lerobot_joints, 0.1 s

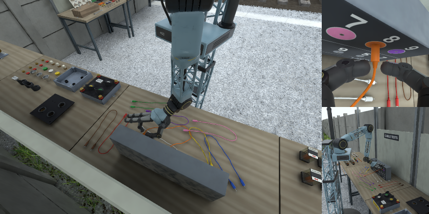R joints -38 66 2 126 53 -62 49, 588 198 149, 76 -27 -60, 23 -74 63, 15, tips 0 -20 158, 30 122 159, 0 18 160, -30 119 162. Torso joints 822. Camera 778 549 855, -43 -46 -78, -71 71 -3
{"j1.pos": -38.1, "j2.pos": 66.2, "j3.pos": 2.4, "j4.pos": 126.0, "j5.pos": 53.2, "j6.pos": -62.0, "j7.pos": 48.9, "grip.pos": 10, "thumb_x.pos": 0.0, "thumb_y.pos": -20.1, "thumb_z.pos": 157.9, "index_x.pos": 30.3, "index_y.pos": 122.1, "index_z.pos": 159.4, "middle_x.pos": 0.0, "middle_y.pos": 18.4, "middle_z.pos": 160.4, "ring_x.pos": -30.3, "ring_y.pos": 118.9, "ring_z.pos": 162.2, "t1.pos": 821.8}

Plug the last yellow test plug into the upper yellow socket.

{"j1.pos": -38.1, "j2.pos": 66.2, "j3.pos": 2.4, "j4.pos": 126.0, "j5.pos": 53.3, "j6.pos": -61.9, "j7.pos": 48.8, "grip.pos": 9, "thumb_x.pos": 0.0, "thumb_y.pos": -19.4, "thumb_z.pos": 157.7, "index_x.pos": 30.3, "index_y.pos": 125.3, "index_z.pos": 156.3, "middle_x.pos": 0.0, "middle_y.pos": 18.0, "middle_z.pos": 160.4, "ring_x.pos": -30.3, "ring_y.pos": 124.1, "ring_z.pos": 158.0, "t1.pos": 821.8}
